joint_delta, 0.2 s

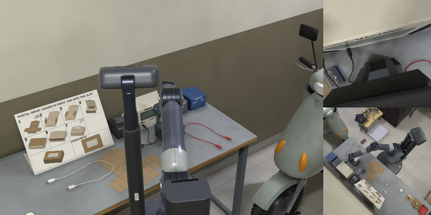R joints 5 61 45 9 64 -39, 721 -22 69, 19 12 -98, 51 -86 -1, 45. Torso joints 505. Base. Camera -1000 166 1241, 84 -9 -53, -12 -99 -2

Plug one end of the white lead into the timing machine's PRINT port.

R509480540500487489499 B500500500
